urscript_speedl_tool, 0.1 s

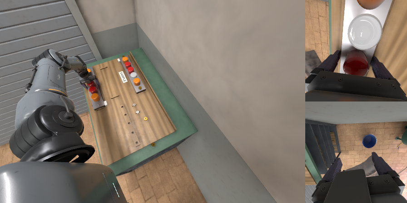R 358 564 -228, 0 100 0, 57 0 -82, 94. L -511 793 597, 0 100 0, 90 0 44, 94. Base. Head 55 61. Camera 831, 0 87 48, 100 0 0

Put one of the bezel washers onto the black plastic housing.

speedl(in_tool([0.000, 0.000, 0.000, 0.00, 0.00, 0.00]), a=5) # right
rq_move(0) # right
speedl(in_tool([0.000, -0.001, -0.074, 0.00, 0.00, 0.00]), a=5) # left
rq_move(0) # left
set_base([0.000, 0.000, 0.00])
set_head([0.00, 0.00])
